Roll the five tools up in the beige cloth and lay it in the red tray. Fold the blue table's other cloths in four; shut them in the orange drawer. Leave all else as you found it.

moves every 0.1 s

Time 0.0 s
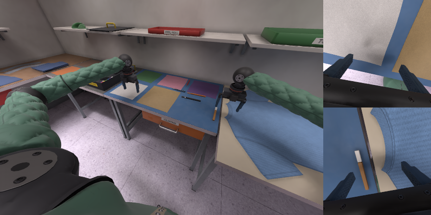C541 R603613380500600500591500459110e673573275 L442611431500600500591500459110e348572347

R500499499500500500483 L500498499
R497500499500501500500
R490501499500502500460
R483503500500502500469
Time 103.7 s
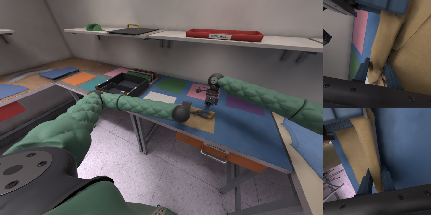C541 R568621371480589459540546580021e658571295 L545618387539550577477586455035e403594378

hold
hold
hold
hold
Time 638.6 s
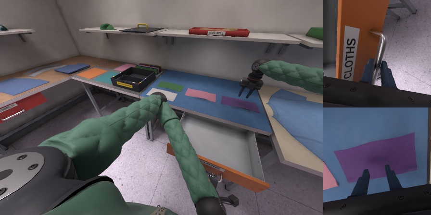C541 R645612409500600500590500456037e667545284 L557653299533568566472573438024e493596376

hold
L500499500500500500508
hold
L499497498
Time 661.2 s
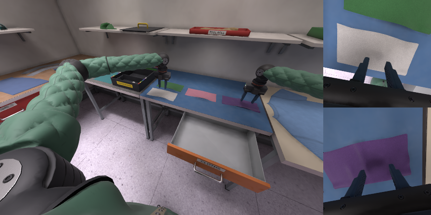C541 R652620405500600499590500457055e672548279 L502612440500600500591500459038e391553379

R485505512
R489510510
R492510509501500500500
R495514504e490509515
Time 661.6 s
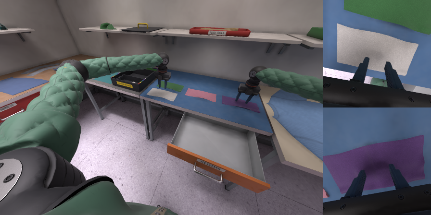C541 R647624409500600500590500457055e668550284 L503612440500600500591500459038e391552379

R498514500
R499511499
R500507499
R500506499
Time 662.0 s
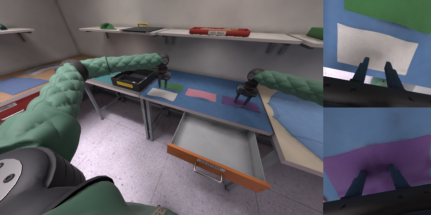C541 R647626410500600500590500457055e668551285 L503611441500600500591500459038e391552380

hold
hold
hold
R500506499500500500496
hold
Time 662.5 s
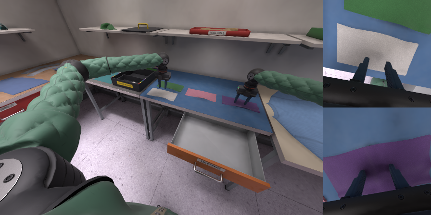C541 R647626410500600500590500457055e668551286 L503611441500600500591500459038e391552380

hold
R500506499500500500497
hold
hold
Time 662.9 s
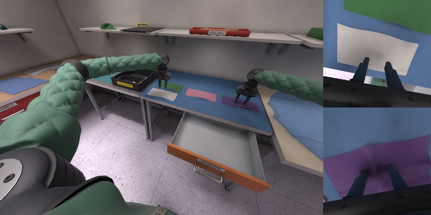C541 R647626410500600500590500457050e668551286 L503611441500600500591500459038e392552380

R500506498500500500496
hold
R500506498500500500497
hold
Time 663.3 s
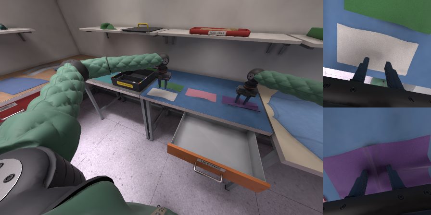C541 R647626410500600500590500457045e668551286 L503611441500600500591500459038e392552380

R501506498500500500496
hold
R501506498500500500497
hold
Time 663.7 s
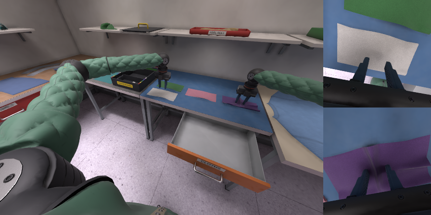C541 R647626410500600500590500457039e668551285 L503611441500600500591500459038e392552380

R500506498500500500496
hold
R500506498500500500497
hold
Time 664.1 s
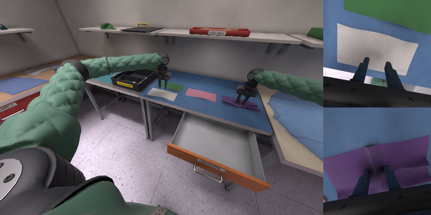C541 R647626410500600500590500457034e668551285 L503611441500600500591500459038e391552380

R501506498499500500496
hold
R500506498500500500496
hold
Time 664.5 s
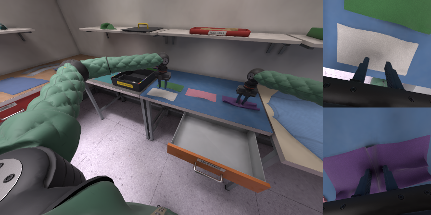C541 R647626410500600500590500457028e668551286 L503611441500600500591500459038e392552380

R501506498500500500496
hold
R500506498500500500497
hold
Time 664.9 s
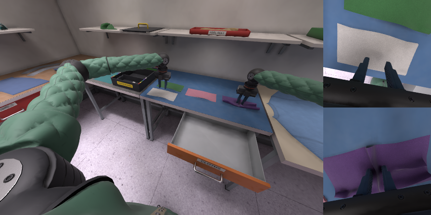C541 R647626410500600500590500457023e668551285 L503611441500600500591500459038e391552380

R500506498500500500496
hold
R500506498499500500497
hold
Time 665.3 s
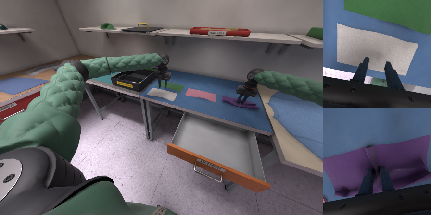C541 R647626410500600500590500457017e668551286 L503611441500600500591500459038e391552380

R501506498500500500496
hold
R501506498500500500496
hold
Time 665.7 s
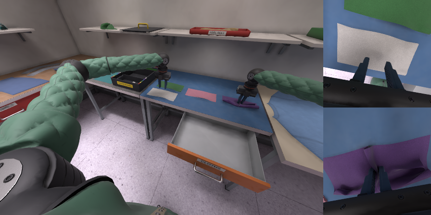C541 R647626410500600500590500457011e668551286 L503611441500600500591500459038e392552380

R500506498500500500497
hold
R500506498500500500497
hold
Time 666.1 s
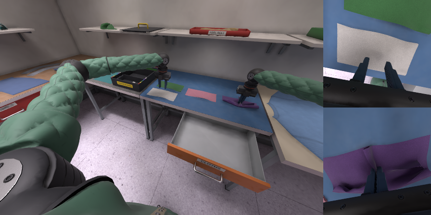C541 R647626410500600500590500457002e668551285 L503611441500600500591500459038e391552380

hold
hold
R500504498499500500508
R500503498499500500520
R500503498500500500500
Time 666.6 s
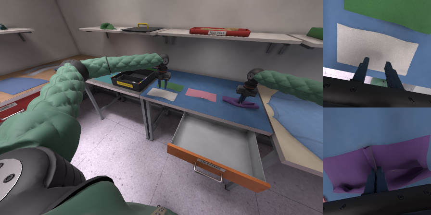C541 R647626410500600500590500457006e668551286 L503611441500600500591500459038e391552380

hold
hold
R500503498500500500512
hold
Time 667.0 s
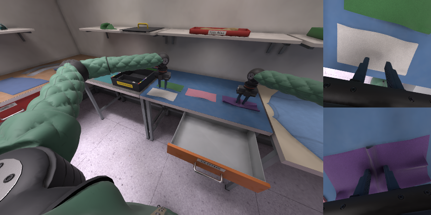C541 R647626410500600500590500456033e668551285 L503611441500600500591500459038e391552380

R500503498500500500513
hold
R500503498500500500512
hold
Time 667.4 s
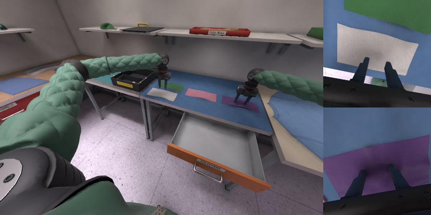C541 R647626410500600500590500456057e668551285 L503611441500600500591500459038e391552380

R500503499500500500503
hold
R500502498
hold
R500500499500500500497
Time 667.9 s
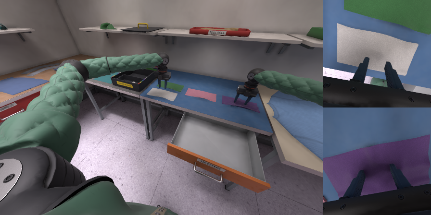C541 R647626410500600500590500456059e668551285 L503611441500600500591500459038e391552380

R500495498
R500489497500500500496
R500480495500500500496
R500475492500500500496e499492501
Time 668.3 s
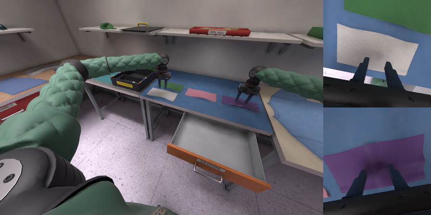C541 R647621408500600500590500456049e668550284 L502611440500600500591500459038e391552379

R502476490e500492500
R503479489500500500496e501494498
R502485491
R501489493500500500495
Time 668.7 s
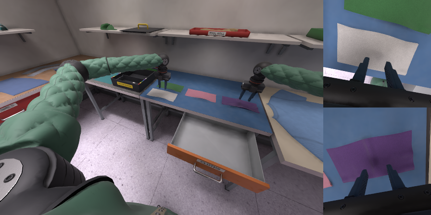C541 R648615405500600500590500456040e671546280 L502612441500600500591500459038e391553379

hold
R501497498
hold
hold
R499499500500496500500 L505498497
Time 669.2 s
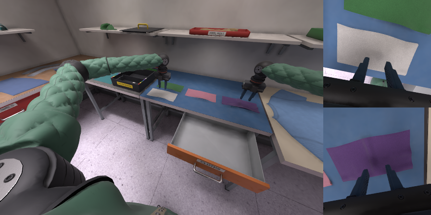C541 R648614404500600500590500456040e671546279 L502612440500600500591500459038e391553379

R498499502500491500500 L510498495
R496499504500486500500 L516499493501500499500
R496499505500484500497 L519499492
R495498505500483500500 L520499491501500500500
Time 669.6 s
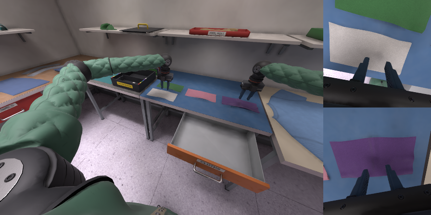C541 R646614406500600500596500474040e670546281 L508613438501600501591499459038e394553381

R495498506500482500500e490505514 L521498491502500500497
R495499506500482500500e489503516 L521498490
R495499506500482500500e489504516 L521498490501500499500
R495498505500482500500 L521498491501500499500
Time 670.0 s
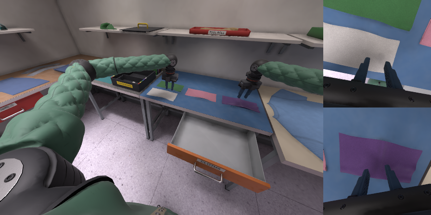C541 R644613409500600500600500500037e668545284 L517612435501600503591500459035e400553383

R495498505500482500500 L521499491
R495498505500482500497 L521499491501500499500e521502507
R495498506500482500500 L521499490e521499507
R495499506501482500500 L520498491502500500500e521500507
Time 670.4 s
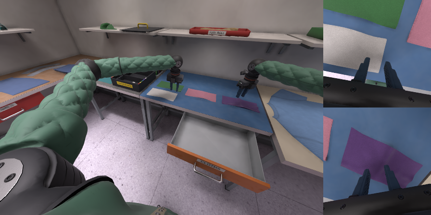C541 R642613412500600499597500526034e666546287 L526612431502600504591499459035e405553385

R495499506501482500500 L521499491502500500497
R496499505500482500500 L521499491
R495499505500482500500 L521499491501500499500
R494499505500482500500 L521498490
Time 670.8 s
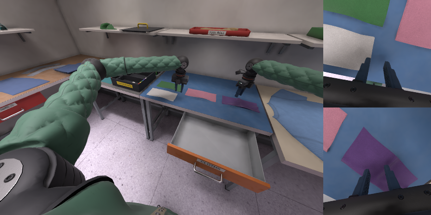C541 R640613415500600500586500550034e664547290 L535612428503600506591500459032e412553387

R494499505500482500497e488504516 L521498490501501499500
R495499505500482500500 L521498491
R496498505500482500496 L521499491501500499500
R495500505500482500500 L521499491502500499500
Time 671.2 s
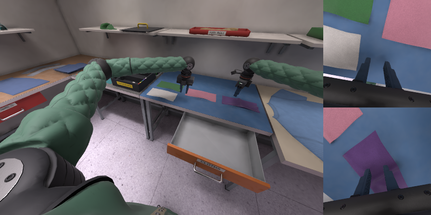C541 R638613417500600500570500572030e662547292 L543612424504600507591499459032e419553388

R495500505500482500500 L520499491502500499497e523500505
R495499505500482500500 L520498491e523500505
R495498504501483500500 L520498491501500500500
R495499504501482500497e489504514 L521499490501500500500
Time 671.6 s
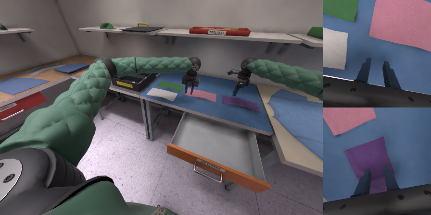C541 R636613420500600500549500587030e660548295 L552612421504600509591500459029e426552390

R495500504500482500500 L520499491501500499500
R494499505500482500500 L520499491501500499500
R494500505500482500500 L520499491501500499500
R495499505500482500500 L521499491502500499497
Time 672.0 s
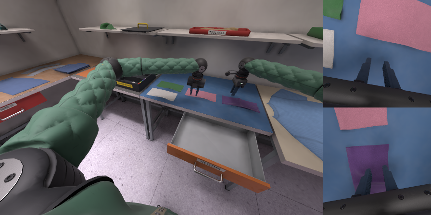C541 R634614422500600500524500597027e657548297 L561612417505599510591499459029e433553390

R495499505500483500500 L520499491
R495499505500482500497 L521498491
R494499504500482500500e487504514 L521498491501501500500e525501502
R495500504500483500500 L520499491
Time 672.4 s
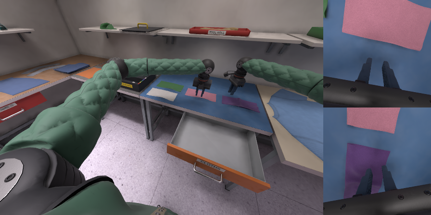C541 R631615425500600499497501600024e655549300 L570613414506599512591500458026e441553391

R495500504500483499500 L520498491502500499500
R496501503500482499500 L520499491
R496501502500481500500 L520499491501500499497
R496501502500482500500 L520499491501500499497
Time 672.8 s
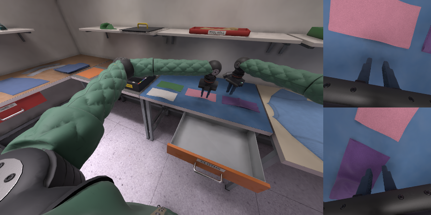C541 R630616426501600499471501596024e653549301 L578613411506599513591500458026e449553391

R496501502499482499497 L520498491
R496501503499482499500e486505514 L520498491502500499500e525502500
R496501503499482499500 L521499491
R497501502500482499500 L520498491
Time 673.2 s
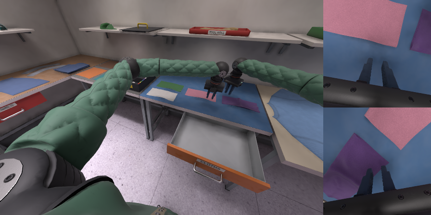C541 R629617428502600498447503585021e651550304 L587613407507599516591500458023e457552391

R496501502500482499500 L520499491501501500500
R496501502499482500500 L520499491
R496501503499482500500 L520499491501500499497
R496501503499482499500e486505513 L520499492502500499497e524502497
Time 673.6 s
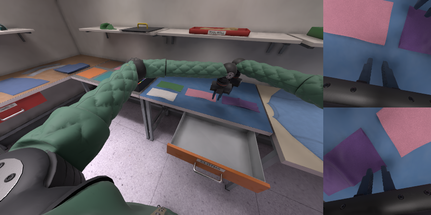C541 R627618429503600498427504568021e649551305 L596613404508598516591500458020e465553390

R496501503499483499497 L520498491502500499500
R496499502500484499500 L518498491
R497501501500486499500 L515499492
R497500501500488500500 L512499495501500499500
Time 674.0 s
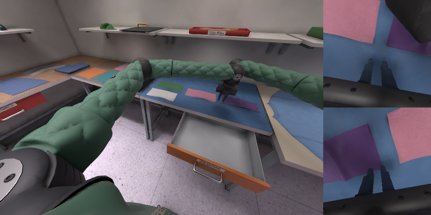C541 R626619430505600498413505549018e648551307 L604613401508598518591500458020e473553388

R498500501499492500500 L508498496
hold
hold
hold
